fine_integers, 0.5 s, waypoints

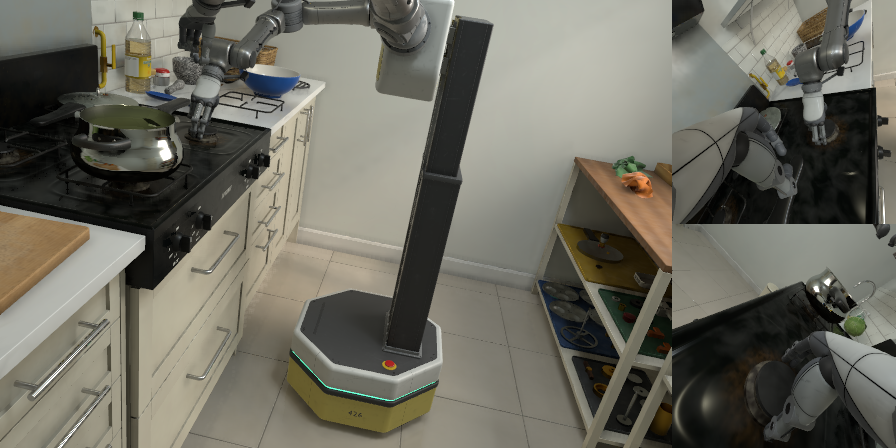R 599 200 942, 14 1 -99, -8 100 0, 93, tips 10 -3 134, 25 106 135, 7 106 135, -11 43 71. L 552 383 1160, 0 0 -100, -70 72 0, 6, tips 17 -35 123, 18 -67 124, 7 -47 80, -11 -44 71. Base. Camera 46 1735 1408, 7 -91 -40, -98 -14 15
59921,19955,94207,-1252,30023,38,9300,975,-340,13391,2536,10604,13539,709,10557,13509,-1068,4322,7071,55151,38293,116047,-11840,29072,-9,553,1708,-3502,12253,1841,-6692,12392,671,-4659,8010,-1075,-4367,7144,0,0,0

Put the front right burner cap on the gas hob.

59894,19770,94601,-1250,30023,35,8025,1114,319,13382,2530,9688,13533,705,9890,13534,-1068,4313,7205,55143,38299,116051,-11839,29071,-12,571,1761,-3514,12257,1811,-6624,12327,661,-4677,8040,-1077,-4366,7154,15,-5,-1
